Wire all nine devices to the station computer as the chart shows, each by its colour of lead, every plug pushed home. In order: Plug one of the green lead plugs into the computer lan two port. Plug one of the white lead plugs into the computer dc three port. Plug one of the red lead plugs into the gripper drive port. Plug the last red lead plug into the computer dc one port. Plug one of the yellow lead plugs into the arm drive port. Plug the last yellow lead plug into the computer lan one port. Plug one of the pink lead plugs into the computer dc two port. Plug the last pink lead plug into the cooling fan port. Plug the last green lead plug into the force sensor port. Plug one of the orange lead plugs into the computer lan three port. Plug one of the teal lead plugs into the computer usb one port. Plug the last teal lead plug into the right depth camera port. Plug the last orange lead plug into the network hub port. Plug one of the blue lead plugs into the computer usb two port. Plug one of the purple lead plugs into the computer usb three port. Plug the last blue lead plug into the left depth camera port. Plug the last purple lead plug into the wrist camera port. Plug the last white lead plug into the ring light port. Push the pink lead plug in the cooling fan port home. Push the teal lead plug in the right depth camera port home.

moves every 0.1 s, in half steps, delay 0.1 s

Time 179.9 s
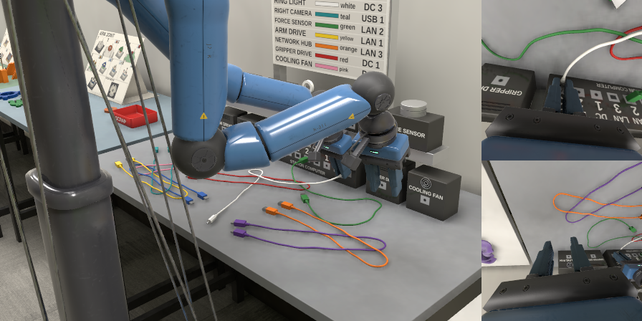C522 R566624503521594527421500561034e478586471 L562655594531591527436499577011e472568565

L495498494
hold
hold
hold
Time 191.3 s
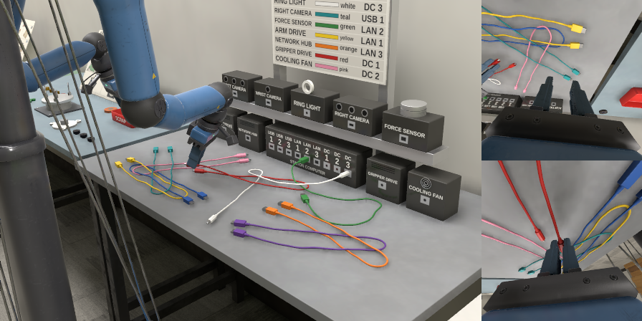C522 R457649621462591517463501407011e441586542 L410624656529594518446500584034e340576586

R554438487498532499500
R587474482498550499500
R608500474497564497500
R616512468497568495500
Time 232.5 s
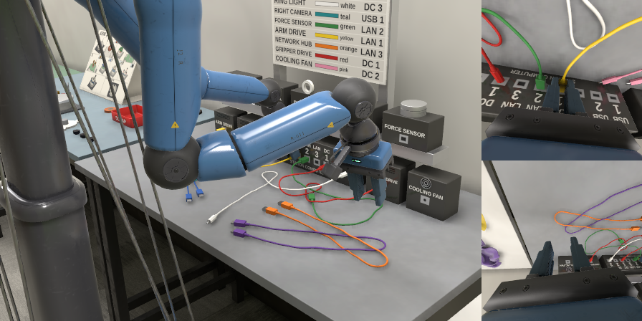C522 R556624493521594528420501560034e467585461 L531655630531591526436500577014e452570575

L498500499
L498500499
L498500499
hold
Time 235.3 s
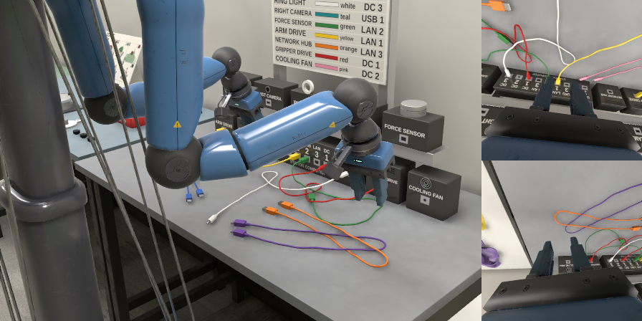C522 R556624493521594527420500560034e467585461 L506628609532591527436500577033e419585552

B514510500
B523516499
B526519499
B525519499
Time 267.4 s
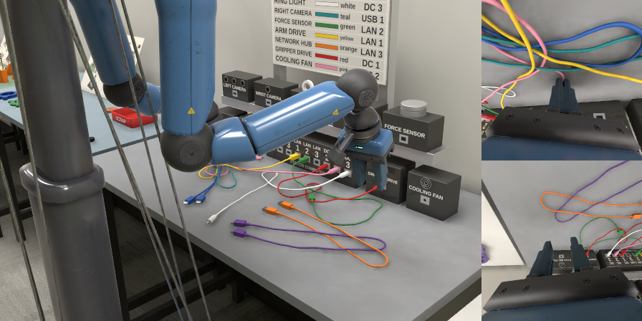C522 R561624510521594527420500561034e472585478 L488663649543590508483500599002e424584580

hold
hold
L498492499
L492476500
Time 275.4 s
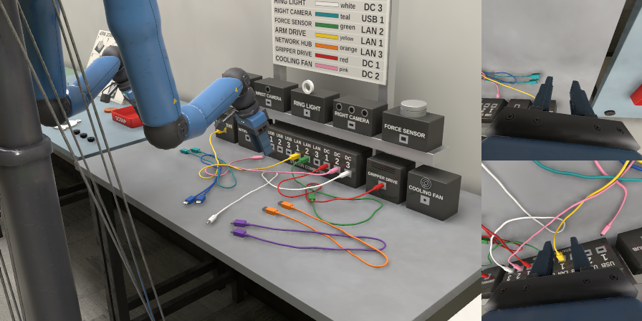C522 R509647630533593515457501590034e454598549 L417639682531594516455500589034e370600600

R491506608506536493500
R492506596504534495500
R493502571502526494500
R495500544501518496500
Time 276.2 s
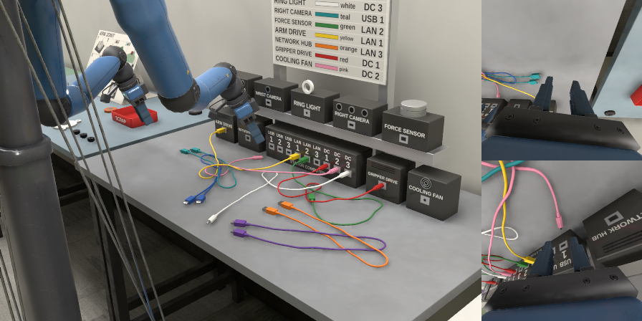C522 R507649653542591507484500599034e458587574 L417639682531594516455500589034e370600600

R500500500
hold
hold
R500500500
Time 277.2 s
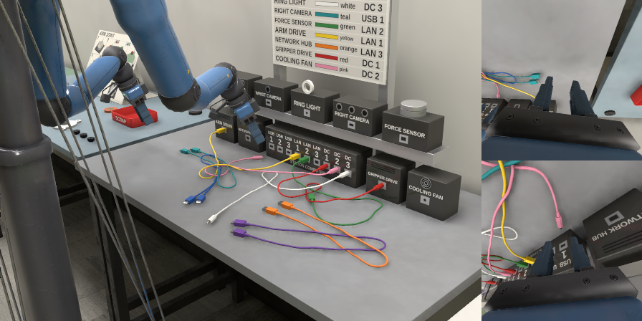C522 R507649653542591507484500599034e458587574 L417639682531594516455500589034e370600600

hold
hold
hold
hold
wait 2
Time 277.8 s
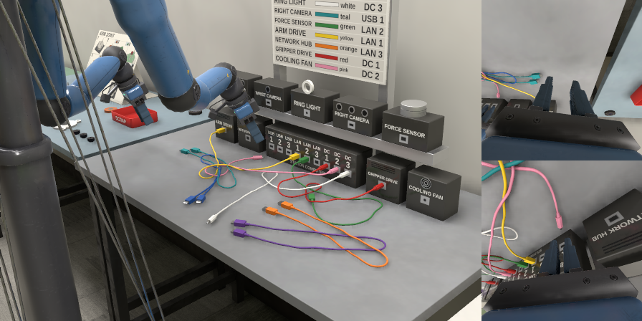C522 R507649653542591507484500599012e458587574 L417639682531594516455500589034e370600600

hold
R497506497502500509500
R488522492501500525500
R478534489500500542500
R469536493504500557500
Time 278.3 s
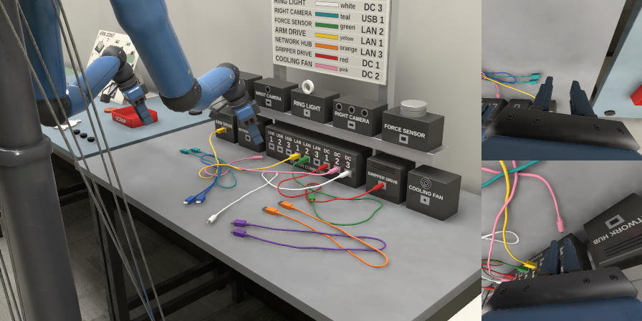C522 R505653652529595507484498599012e461586574 L417639682531594516455500589034e370600600

R463532497508500563500
R468526503511500555500
R479526502507498538500
R491528502
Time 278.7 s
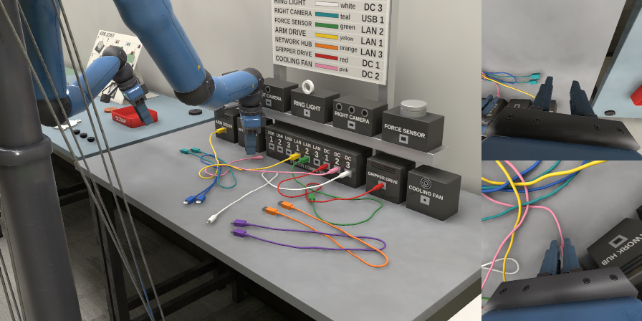C522 R498660652488599512487486598012e469582576 L417639682531594516455500589034e370600600

R498522501
R498510499
hold
hold
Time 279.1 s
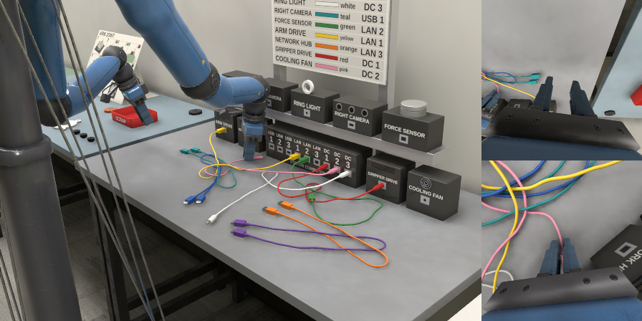C522 R497664652485598513487485598012e470581578 L417639682531594516455500589034e370600600

R501500498500502500488
hold
hold
hold
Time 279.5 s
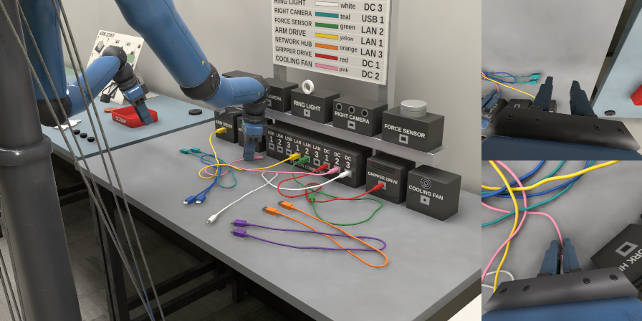C522 R497664652485598513488485598006e470581577 L417639682531594516455500589034e370600600

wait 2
R500498500
R497486497500502500500
R491478489500506500500
R482484478500512500500
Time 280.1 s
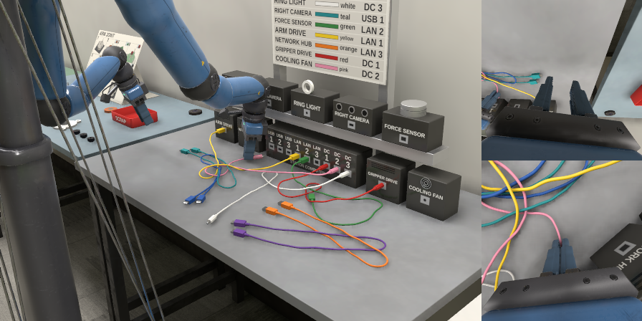C522 R497662651485598513489485598005e469583575 L417639682531594516455500589034e370600600

R476494470500518500500
R472502467499522502500
R474506469499520502500
R481512480500514500500
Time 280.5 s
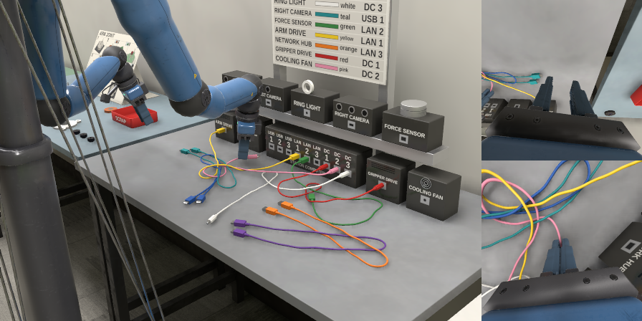C522 R492661645487598515503485599005e463591565 L417639682531594516455500589034e370600600

R489518488500508500500
R495514494
hold
hold
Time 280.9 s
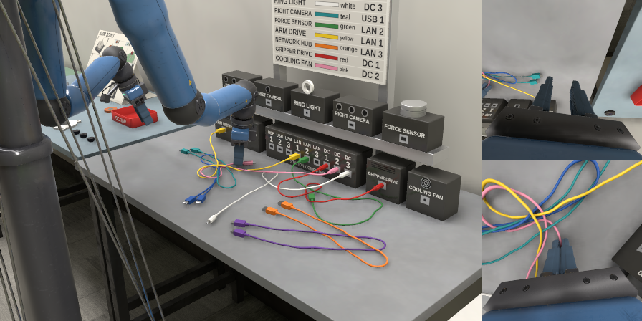C522 R490664643487598516509485599005e461592563 L417639682531594516455500589034e370600600

hold
hold
hold
R500500500500500500514
R500500500500500500513
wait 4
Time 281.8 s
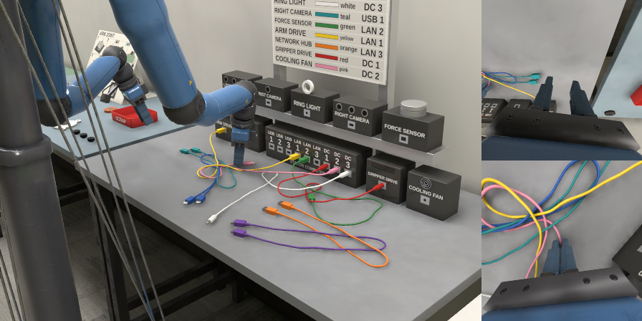C522 R490664643487598516509485599005e461592563 L417639682531594516455500589034e370600600

hold
hold
hold
hold
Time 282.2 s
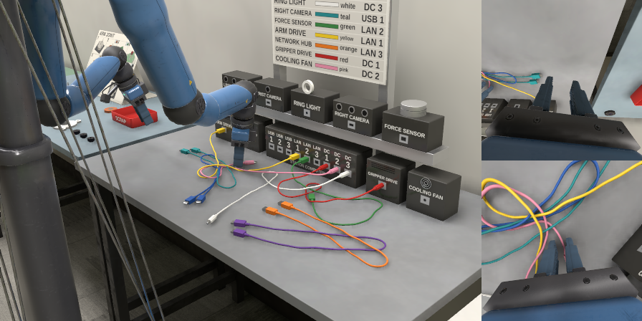C522 R490664643487598516509485599018e461592563 L417639682531594516455500589034e370600600

R501488498
R503468497
R509460492495500488500
R519468487484502468500
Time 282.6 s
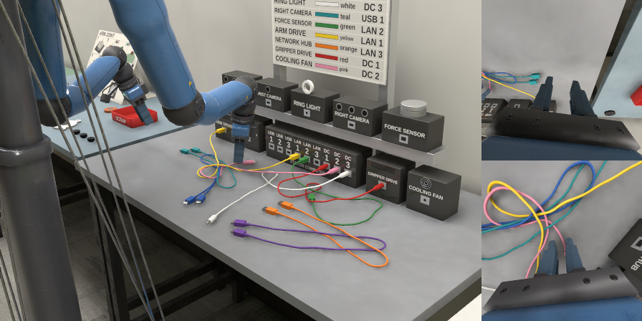C522 R491658642491599515508486599018e460592562 L417639682531594516455500589034e370600600

R526474489478504454500
R532474499477504443500
R529472507481504444500
R522470511488502455500
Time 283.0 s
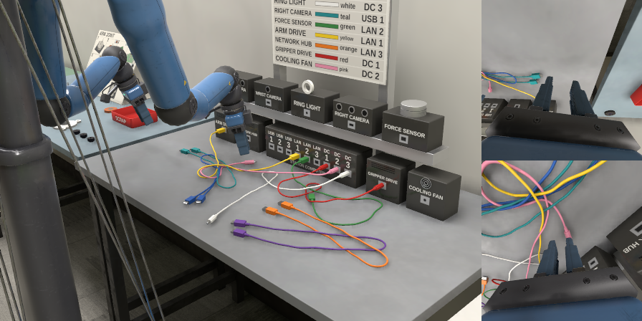C522 R497652641529596499508499600018e455592566 L417639682531594516455500589034e370600600

R514476508494500471500
R505488504498500487500
hold
hold
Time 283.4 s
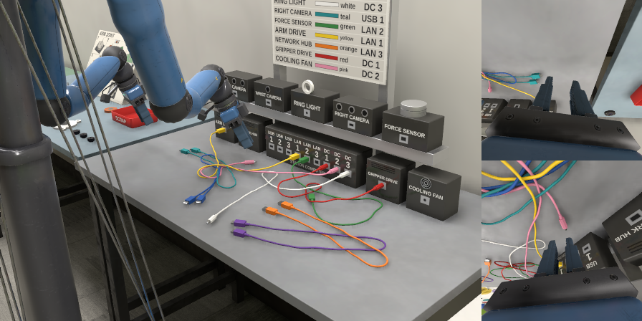C522 R499649642542591496508500600018e454591567 L417639682531594516455500589034e370600600

R500500500
R500500500500500500512
hold
hold
hold
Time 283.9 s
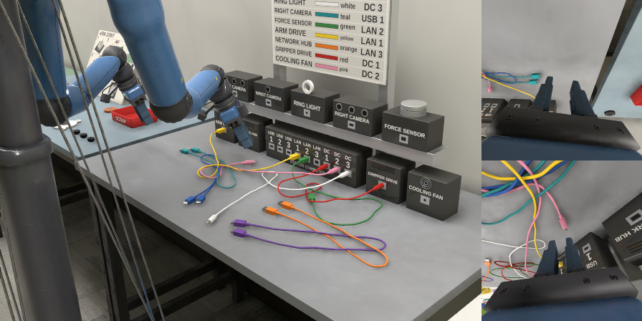C522 R499649642542591496508500600018e454591567 L417639682531594516455500589034e370600600

hold
hold
R499508502500496500500
R498524506500488500500
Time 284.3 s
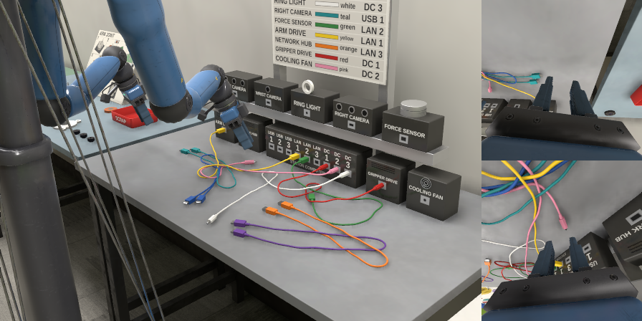C522 R499650642542591497507500600030e454591567 L417639682531594516455500589034e370600600

R496540507500482500500
R495552509500480500500
R498552508502484501500
R499540504
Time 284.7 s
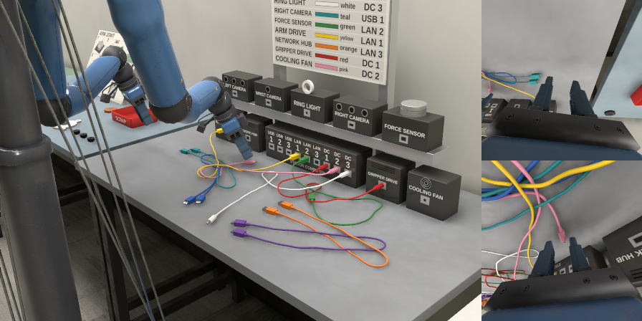C522 R498660644542591503494500600030e453591567 L417639682531594516455500589034e370600600

R500524500
hold
hold
hold
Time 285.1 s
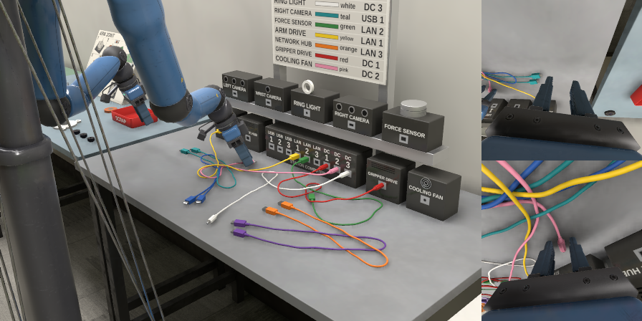C522 R498663644542591503493500600030e454591567 L417639682531594516455500589034e370600600

hold
R500500500500500500470
hold
hold
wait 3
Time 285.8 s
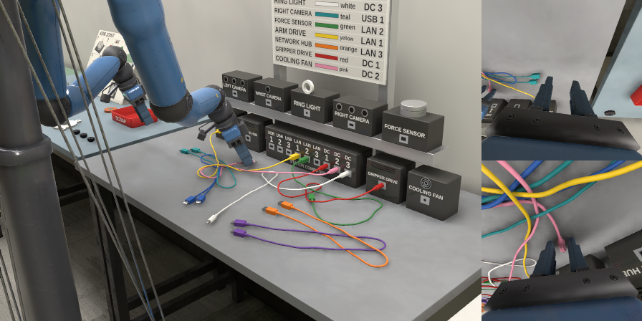C522 R498664644542591503493500600013e454591567 L417639682531594516455500589034e370600600

hold
hold
R497488497
R493468494501500498500
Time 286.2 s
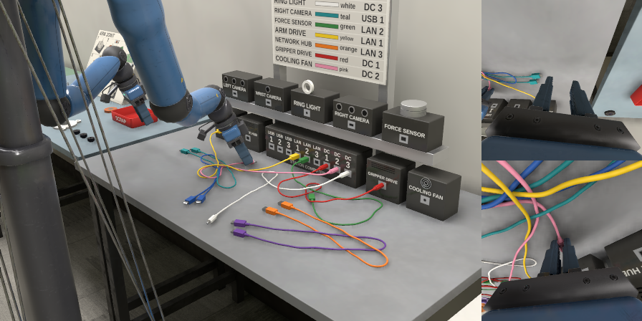C522 R498662644542591503493499600011e453591567 L417639682531594516455500589034e370600600

R490444491
R485424487
R488422471499494502500
R499434448498484506500
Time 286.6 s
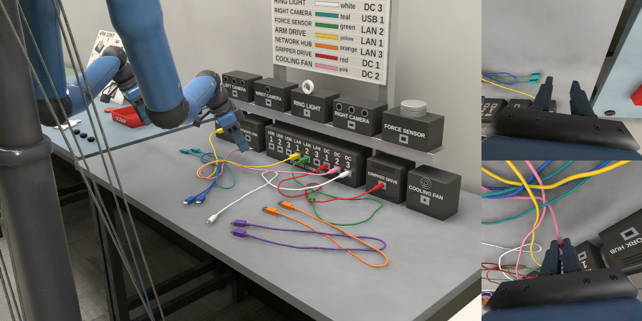C522 R495648640542591505491499600011e451595560 L417639682531594516455500589034e370600600

R515458427497474510500
R531484411497466510500
R540500401498464508500
R545504399498464506500
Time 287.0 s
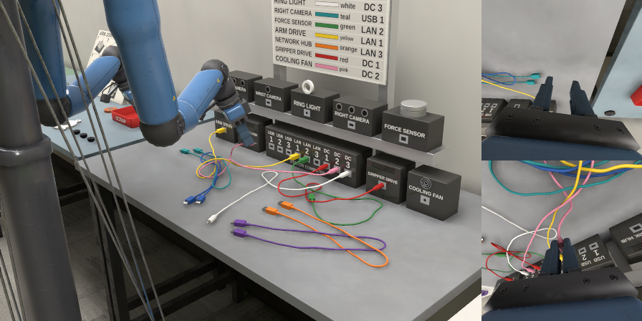C522 R501642622534593513468499595011e449600542 L417639682531594516455500589034e370600600

R547502399499468504500
R549500398499472502500
R555498400501476498500
R559498401501480496500
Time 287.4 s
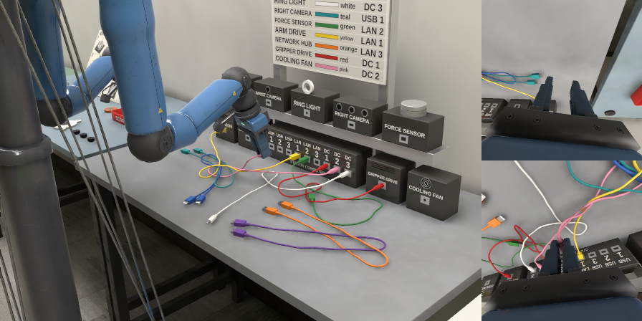C522 R512642599528594521447497585011e444601528 L417639682531594516455500589034e370600600

R560496403502484494500
R564494404502488492500
R566492411500490492500
R565492421500494492500
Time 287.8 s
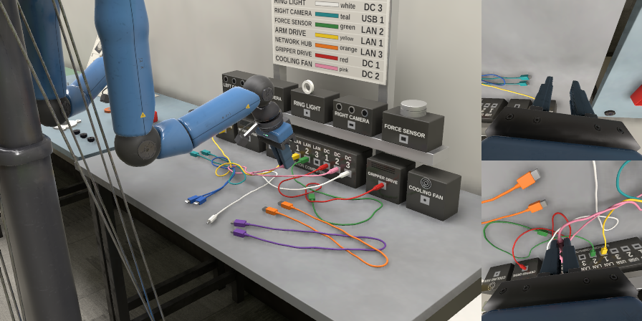C522 R526641578530592526438498579011e440601525 L417639682531594516455500589034e370600600

R560496432500498494500
R555498443499500496500
R552498453499500496500
R548500458499502498500
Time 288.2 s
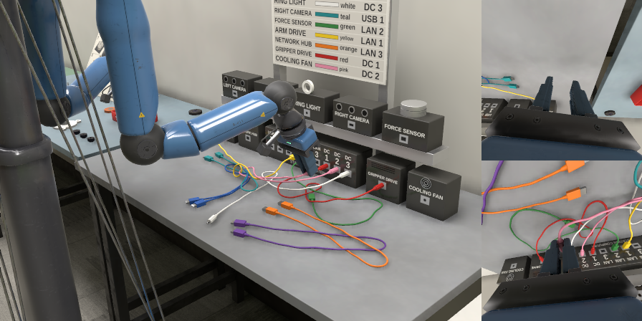C522 R539640565533591527437499578011e444601528 L417639682531594516455500589034e370600600

R546502457
R546500459
R546500459
R546500459
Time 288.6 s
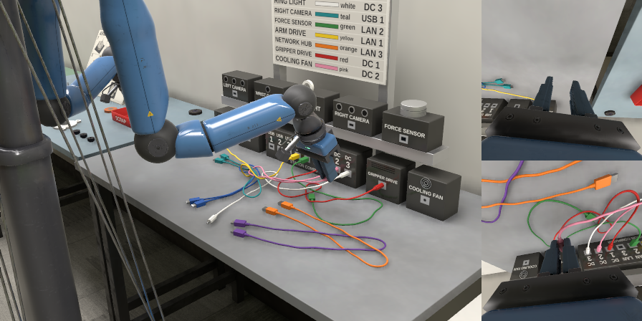C522 R549641556533591526438500578011e452601529 L417639682531594516455500589034e370600600

R546500459498498499500
R546502459
R543502463498498499500
R535500467500498500500
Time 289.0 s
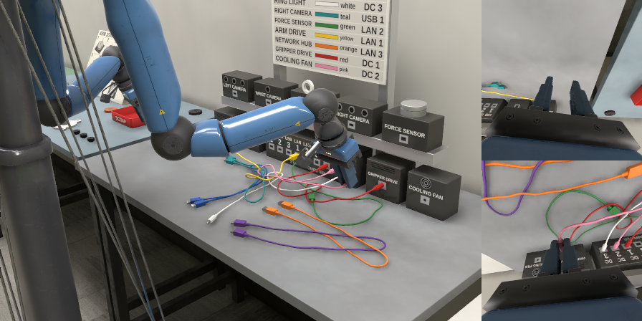C522 R559641547533591526437500578011e461599528 L417639682531594516455500589034e370600600

R524500476500498500500
hold
R502498499
R500498500
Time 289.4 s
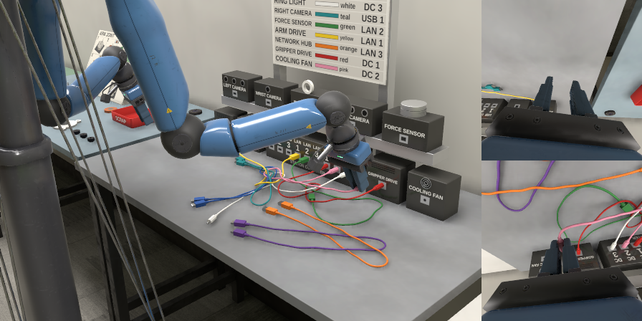C522 R562641544532591527436500577011e464599528 L417639682531594516455500589034e370600600

hold
hold
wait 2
R520506496
R544512492501500498500
